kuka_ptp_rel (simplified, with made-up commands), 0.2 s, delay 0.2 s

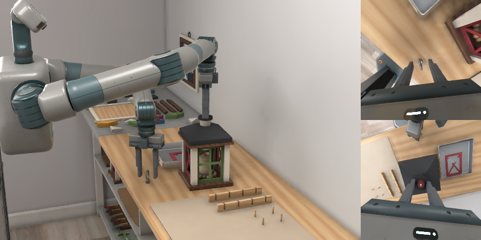R joints 105 9 -99 66 -74 91 76, 705 -11 275, -1 -1 -100, 34 94 -1, 39. L joints 81 20 -99 115 77 -82 156, 480 21 37, 0 0 -100, 87 -50 0, 52. Torso joints 723. Base. Camera 89 -1940 918, 25 92 -31, 97 -26 -1

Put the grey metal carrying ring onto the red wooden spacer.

L: PTP_REL {A1 -0.09, A2 -0.10, A3 0.00, A4 -0.25, A5 -0.01, A6 0.04, A7 -0.15}
